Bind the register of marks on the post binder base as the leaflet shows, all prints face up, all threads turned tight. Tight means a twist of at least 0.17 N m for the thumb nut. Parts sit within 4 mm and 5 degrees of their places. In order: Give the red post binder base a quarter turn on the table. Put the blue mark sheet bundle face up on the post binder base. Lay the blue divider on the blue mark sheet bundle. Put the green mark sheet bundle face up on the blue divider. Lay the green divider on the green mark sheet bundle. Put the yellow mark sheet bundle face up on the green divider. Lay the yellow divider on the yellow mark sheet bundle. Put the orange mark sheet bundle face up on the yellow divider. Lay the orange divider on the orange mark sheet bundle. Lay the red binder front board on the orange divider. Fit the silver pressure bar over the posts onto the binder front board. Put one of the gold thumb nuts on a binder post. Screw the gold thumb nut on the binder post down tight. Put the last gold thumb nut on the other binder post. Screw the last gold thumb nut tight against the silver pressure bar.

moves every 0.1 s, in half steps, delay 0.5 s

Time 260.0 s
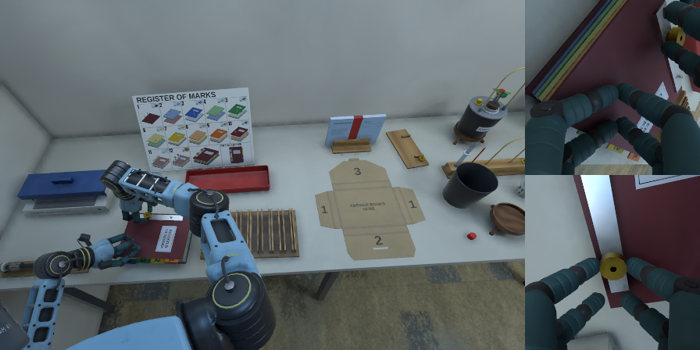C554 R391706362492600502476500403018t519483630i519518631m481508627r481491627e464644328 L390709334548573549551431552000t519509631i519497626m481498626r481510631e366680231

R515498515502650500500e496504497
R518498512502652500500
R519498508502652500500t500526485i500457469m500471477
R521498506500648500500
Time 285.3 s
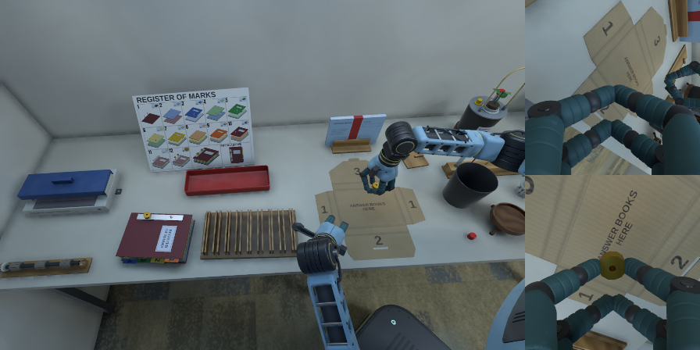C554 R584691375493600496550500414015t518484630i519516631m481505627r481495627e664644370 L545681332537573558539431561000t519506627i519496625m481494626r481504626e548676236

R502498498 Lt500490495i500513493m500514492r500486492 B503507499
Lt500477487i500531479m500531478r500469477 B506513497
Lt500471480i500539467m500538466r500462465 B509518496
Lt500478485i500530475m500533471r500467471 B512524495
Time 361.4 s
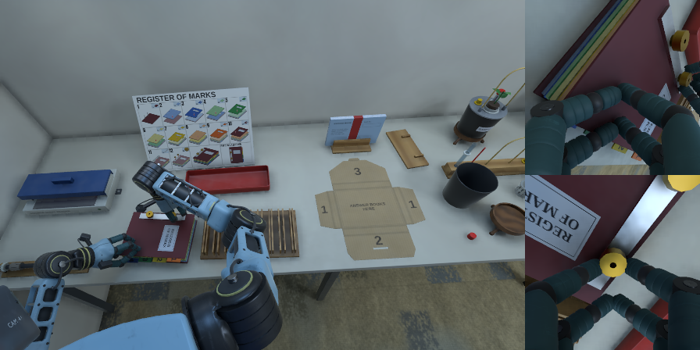C554 R422706363507600504450500586017t518484631i519518631m481507627r481494628e484660323 L389710334548573549552432551000t519511631i519500623m481498622r481509632e364680231

R500492500t501493500i500506500m500515502r500484502 L502506498t500499500m500490505r500502500e510504500
R502474500t501490500i500509500m500518503r500481503 L502490498
R504450501t501493500i500507500m500513502r500487502 L501470496t500500499
R511424504t500490500i500510500m500514501r500486501 L495444485t500502500i500489505m500490505r500503500
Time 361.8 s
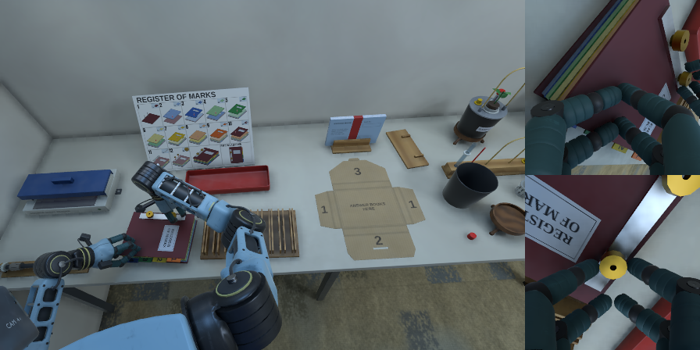C554 R422706363507600504449500586025t518480631i519521631m481510628r481491628e484660323 L389710334548573549552431551000t519511631i519500623m481498623r481509632e364680231

R519404506m500510501e514462530 L488422471t500509500i500486503m500487504r500509500
R525392509t500490500i500510500m500512500r500489500e524442542 L482410458t500515501i500482503m500483503r500515500
R529390510m500508500r500492500e531424549 L480406451t500510500i500488502m500489502r500511500
R528390512t500492500i500509500m500509500r500491500e533414548 L478404450t500514500i500484501m500484502r500516500
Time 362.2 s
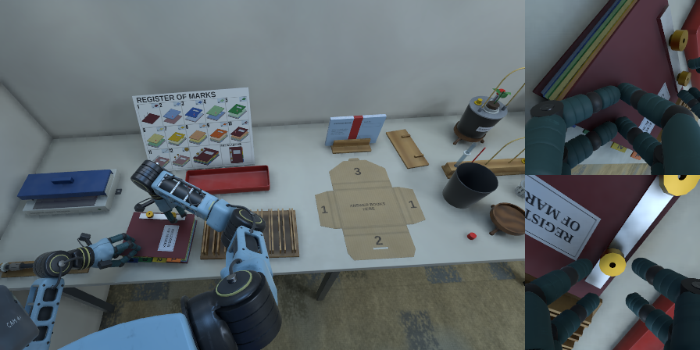C554 R422703363507600504449500586040t519472631i519528631m481525630r481475630e484659324 L390709334549573548552432552000t519510631i519495626m481494625r481510632e365680231

R526400512i500506500e530414541 L479414455m500489501r500511500
R519430506e519440526 L486440469
Re509466514 Lm500497500r500503499
R504486499 L498488491i500499500
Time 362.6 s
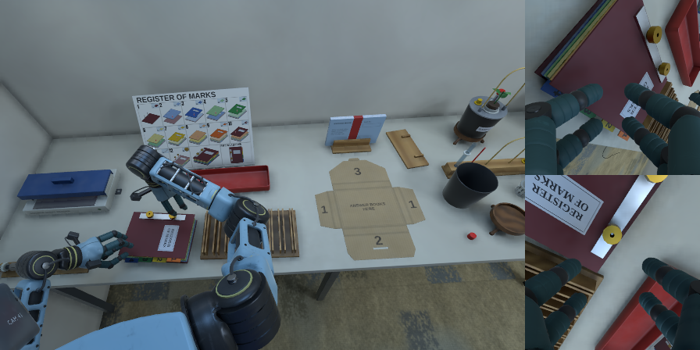C554 R425687365507600505449499586058t519462631i519537631m481537631r481464631e487652329 L387695328548573549551431551027t519523632i519479630m481478630r481522632e361680229

hold
Lt500499500r500499500
hold
hold
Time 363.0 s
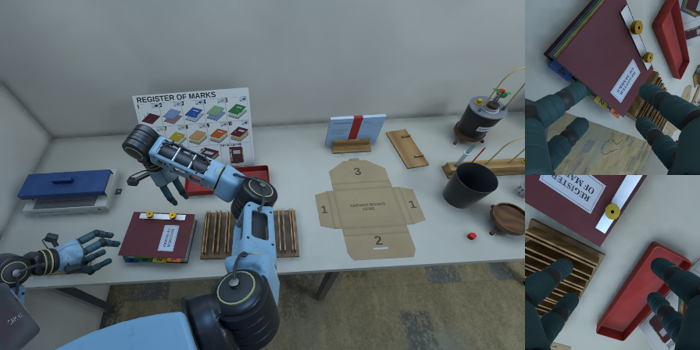C554 R428674366507600505449500586069t518457631i519542631m481542631r481458631e492641334 L385684323548572549551431551047t519532631i519469630m481468631r481532632e358678227

hold
R501500496
hold
hold
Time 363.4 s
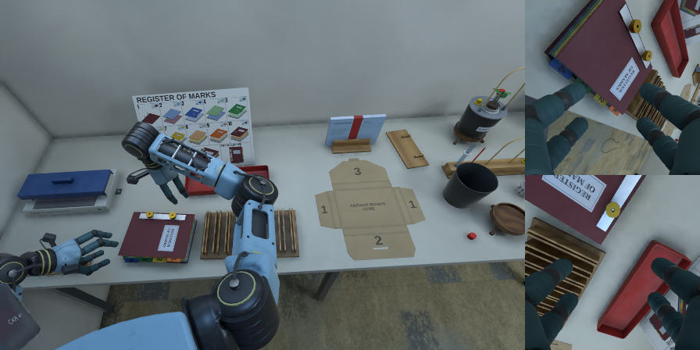C554 R428674367507600504449500586069t518457631i519542631m481543631r481458631e492640335 L384684322549573549551431551047t519531631i519468630m481468631r481531631e358678227

hold
hold
hold
hold
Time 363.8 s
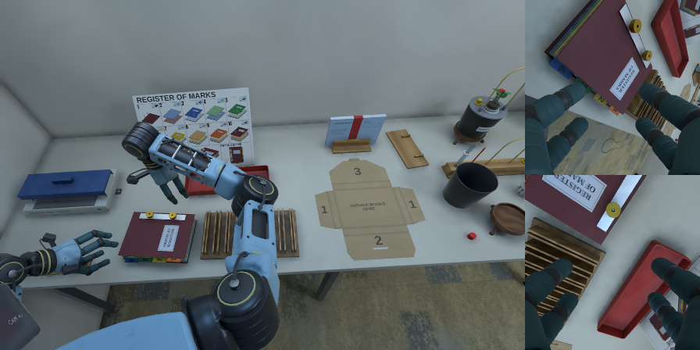C554 R428674366507600504449500586069t518457631i519542631m481543631r481458631e492641335 L384684322549573549551431551046t519531631i519468630m481468631r481531631e358678227

hold
hold
hold
hold
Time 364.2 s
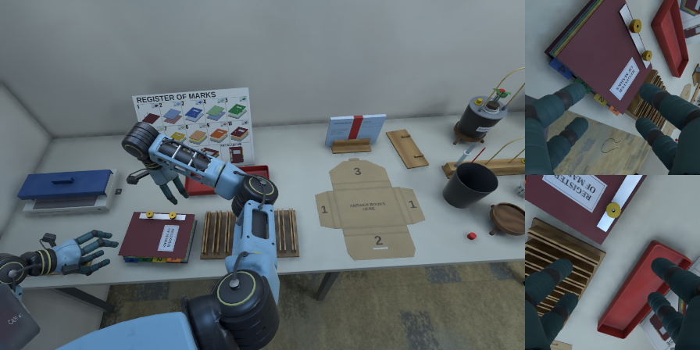C554 R428674366507600504449500586069t518457631i519542631m481543631r481458631e492641335 L384684322549573549551431551046t519531631i519468630m481468631r481531631e358678227

done
